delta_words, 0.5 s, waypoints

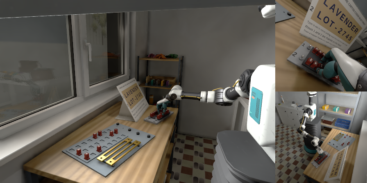R 191 493 1258, -1 100 1, -81 -1 59, 5, tips 15 32 124, 16 60 126, 6 44 70, -10 41 62, -21 40 56. Base. Camera 544, 0 25 97, 100 -2 0

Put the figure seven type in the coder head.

R left 1 down 9 close 5t500504499i500496499m500500501r500500500l500499500 B500500500
